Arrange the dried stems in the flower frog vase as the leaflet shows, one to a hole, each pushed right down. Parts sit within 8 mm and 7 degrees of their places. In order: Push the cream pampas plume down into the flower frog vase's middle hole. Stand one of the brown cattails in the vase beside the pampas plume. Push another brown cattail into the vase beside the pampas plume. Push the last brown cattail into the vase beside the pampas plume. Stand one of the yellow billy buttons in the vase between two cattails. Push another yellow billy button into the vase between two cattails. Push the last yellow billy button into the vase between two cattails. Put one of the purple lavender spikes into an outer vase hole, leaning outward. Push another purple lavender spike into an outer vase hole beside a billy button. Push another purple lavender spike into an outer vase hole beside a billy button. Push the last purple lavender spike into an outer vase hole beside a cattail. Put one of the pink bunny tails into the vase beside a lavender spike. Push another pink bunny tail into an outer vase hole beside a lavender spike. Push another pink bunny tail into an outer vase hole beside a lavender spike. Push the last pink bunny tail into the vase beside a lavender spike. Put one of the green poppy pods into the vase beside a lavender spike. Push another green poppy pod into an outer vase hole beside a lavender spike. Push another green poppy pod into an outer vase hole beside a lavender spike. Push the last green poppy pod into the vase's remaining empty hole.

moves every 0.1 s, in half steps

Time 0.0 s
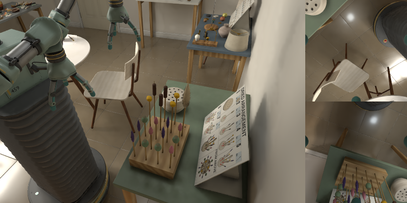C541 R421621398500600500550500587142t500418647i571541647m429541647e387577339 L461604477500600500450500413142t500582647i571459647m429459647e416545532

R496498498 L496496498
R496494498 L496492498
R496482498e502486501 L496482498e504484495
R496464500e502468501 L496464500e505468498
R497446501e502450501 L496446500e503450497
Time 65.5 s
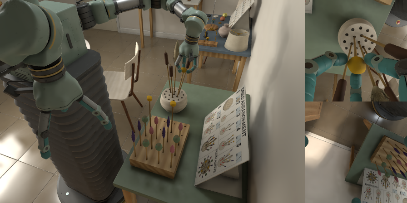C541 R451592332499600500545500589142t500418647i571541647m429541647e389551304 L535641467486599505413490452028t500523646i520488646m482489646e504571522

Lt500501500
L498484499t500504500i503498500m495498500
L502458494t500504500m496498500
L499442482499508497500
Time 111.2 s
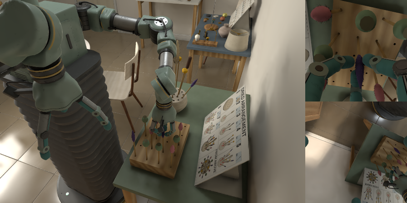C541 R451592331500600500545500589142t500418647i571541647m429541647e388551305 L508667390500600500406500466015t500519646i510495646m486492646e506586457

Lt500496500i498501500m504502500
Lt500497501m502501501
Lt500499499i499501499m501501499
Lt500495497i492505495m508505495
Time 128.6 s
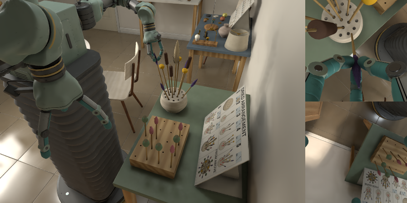C541 R451592332499600500545500589142t500418647i571541647m429541647e389551305 L501645502518592465445480419007t500512646i510494646m490494646e444582575

L504502506
hold
hold
hold
hold
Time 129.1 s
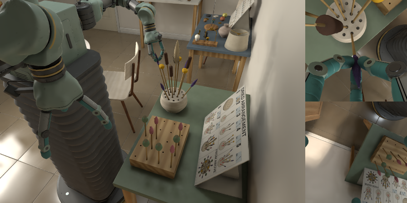C541 R451592332499600500545500589142t500418647i571541647m429541647e389551305 L502645503519592465446480418007t500512646i510494646m490494646e444582575

hold
L495496496
L496496494
hold
hold
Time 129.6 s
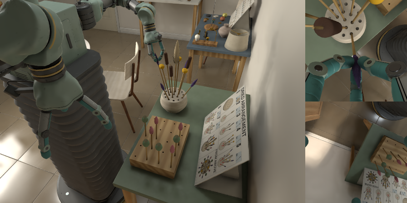C541 R451592332499600500545500589142t500418647i571541647m429541647e389551305 L502645502519592465446480418007t500512646i510494646m490494646e444582575

hold
hold
L497506501
L499512502
L500518500
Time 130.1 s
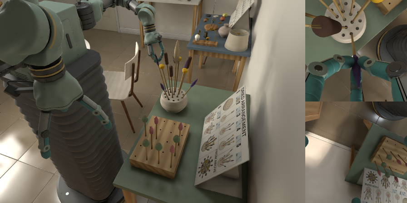C541 R451592332499600500545500589142t500418647i571541647m429541647e389551305 L502647502519592465446480418007t500512646i510494646m490494646e444582575

L500516496
L494514489
L488512482i487510491m513507492
L487518479
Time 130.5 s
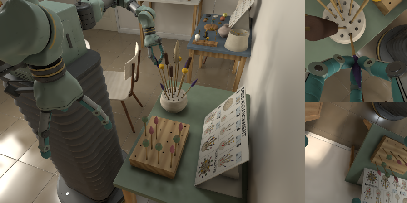C541 R451592332499600500545500589142t500418647i571541647m429541647e389551305 L501649500519592465446480418007t500512646i510494646m490494646e446582574

L492528477
L502544479
L512552481
L512542488
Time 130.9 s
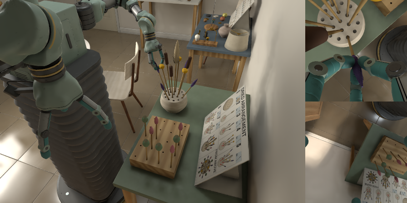C541 R451592332500600500545500589142t500418647i571541647m429541647e389551305 L502657497519592466446481418007t500512646i511495646m490494646e451582573

hold
hold
hold
hold
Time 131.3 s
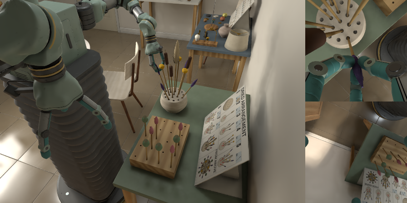C541 R451592332500600500545500589142t500418647i571541647m429541647e389551305 L503658497519592465446481418007t500512646i511495646m490494645e453582572

hold
Lt500494497i493504496m506504496
L499498497t500500501i499500500m501500500
Lt500501500i501499500m499499500
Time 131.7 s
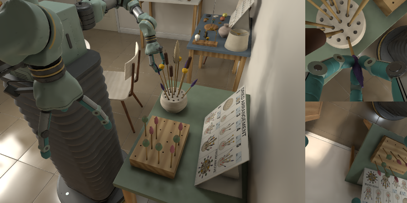C541 R451592332499600500545500589142t500418647i571541647m429541647e389551305 L503658497519592465446481418009t500513647i511495646m489494646e453582572

Lt500503500i502499500m498499500
Lt500503499i503498500m497498500
hold
Lt500502500
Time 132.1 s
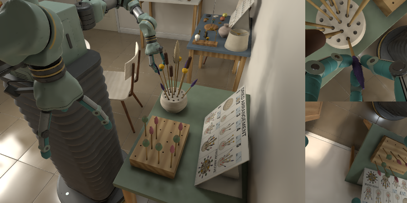C541 R451592332499600500545500589142t500418647i571541647m429541647e389551305 L503659496519592465446480418016t500516646i514493646m486492646e453582572

Lt500502500i501499500m499499500
L491480505t500505500i504497500m496498500
L481450514t500504500m496498501
L471420518e449498517
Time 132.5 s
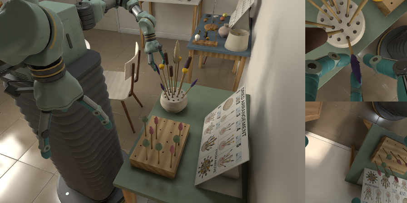C541 R451592332499600500545500589142t500418647i571541647m429541647e389551305 L502655498519592465446481418024t500521647i517491646m483490646e451582572

L464400519501502503500e446500518
L462400503504506506500t500502500i502498500m497499500e478500506
L466412477508510512500
L474432439511514515500t500502500m498499500
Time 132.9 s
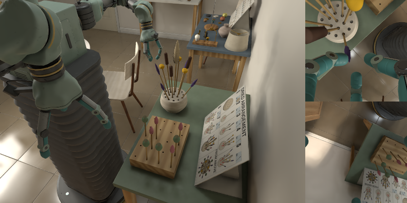C541 R451592332500600500545500589142t500418647i571541647m429541647e389551305 L496640497515593467444480420028t500522647i519489646m481489647e446582574

L483452402511516520500
L491472374511516520500
L496488357512516518500
L500504352512516514500
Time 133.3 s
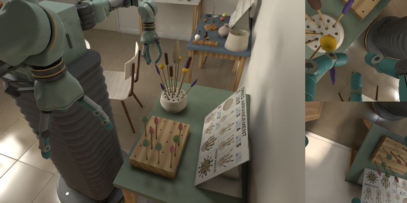C541 R451592332499600500545500589142t500418647i571541647m429541647e389551305 L495636478502596473439479424029t500523647i520488646m480489647e469579564

L501514350511514509500e662492354
L503522351512512507500e647494343
L504528352514512504500e632498334
L506532353513512501500e611502326
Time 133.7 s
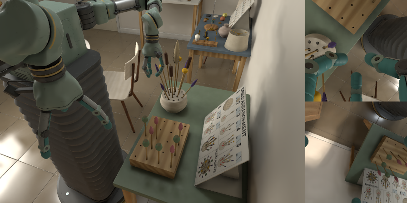C541 R451592332499600500545500589142t500418647i571541647m429541647e389551305 L496640454496598480434482427029t500523647i520488646m480489647e494578540

L508538353513512499500
L508542353514512497500
L507544355515512496500
L506548359516512494500
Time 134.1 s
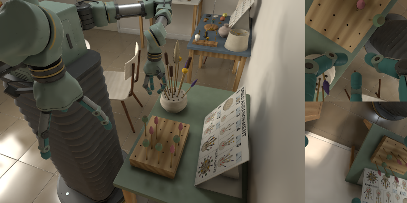C541 R451592331499600500545500589142t500418647i571541647m429541647e389551305 L498647431496599489429489430029t500523647i520488646m480489647e508580511

L504550363517512490500
L502550379517512492500
L500542398514512493500
L499532430509508495500
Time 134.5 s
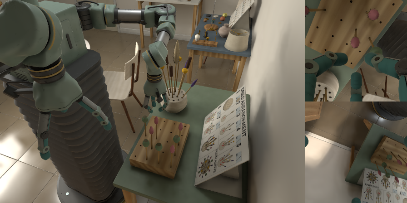C541 R451592331500600500545500589142t500418647i571541647m429541647e389551304 L499655411499600498425498434029t500523647i520488646m480489647e511582483

L499518462
L497506488501502498500
L498500499
hold
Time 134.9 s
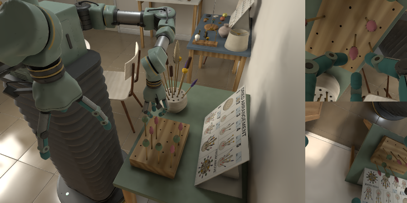C541 R451592331500600500545500589142t500418647i571541647m429541647e388551305 L499657408500600500424500435029t500523647i520488646m480489647e510583476

hold
L502518505
L504540510t500497500i498502500m502501500
L504560510t500497499i497502499m504502498
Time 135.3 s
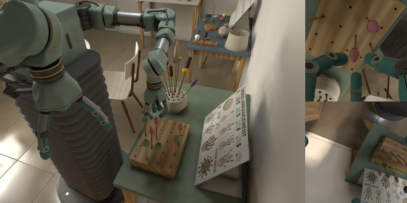C541 R451592331500600500545500589142t500418647i571541647m429541647e388551305 L499660409500600500424500435027t500522647i519489646m481489647e510584477

L503564508501500498500t500497500i498501501m502501500
L499548506t500497499i497502499m504502499
Lt500493497i492505496m509505496
L498508504500500500500t500501500i500500501m500500501
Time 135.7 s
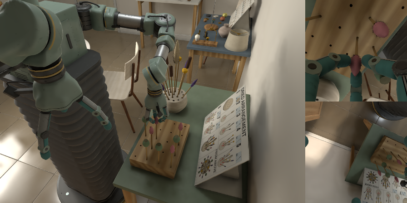C541 R451592331500600500545500589142t500418647i571541647m429541647e388551304 L500668409500600500424500435015t500516645i514492644m487493644e510590476

Lt500499501i499500501m501500501
Lt500499502i500500502m500500502
Li497502501m503501501
L499496502t500496500i496502500m503502500
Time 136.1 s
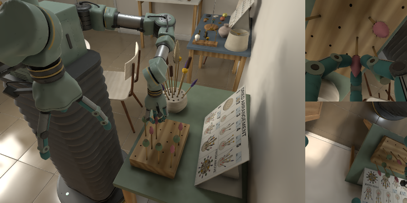C541 R451592331500600500545500589142t500418647i571541647m429541647e388551304 L500668409500600500424500435015t500516647i514492647m487492647e510590476

Lt500495500i496502500m504502500
Lt500498499i497501499m502502499
Lt500495497i492505495m508505495
Lt500491494i486509491m514508491
Lt500488494i485509491m515508491
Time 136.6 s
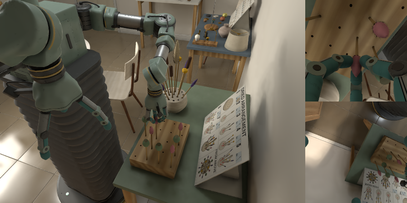C541 R451592331500600500545500589142t500418647i571541647m429541647e388551304 L500668409500600500424500435011t500515646i512493646m489494646e510590476

Li486508492
Lt500489495
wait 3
L498498504
L499498506
hold
